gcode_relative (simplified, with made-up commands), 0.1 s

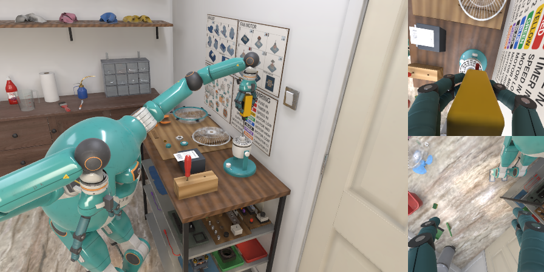R 323 -380 276, -12 0 -99, 0 100 0, 126, tips 0 -75 146, 12 74 147, -12 74 147. L 486 517 327, -2 -1 -100, 64 77 -2, 36, tips 0 26 145, 12 -26 146, -12 -27 147. Base. Camera 749 -791 821, -31 84 -44, 93 36 3

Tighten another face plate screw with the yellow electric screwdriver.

T2 G91 G1 X0.2 Y0.1 Z-1.4 A0.0 B0.0 C0.0 S21.0
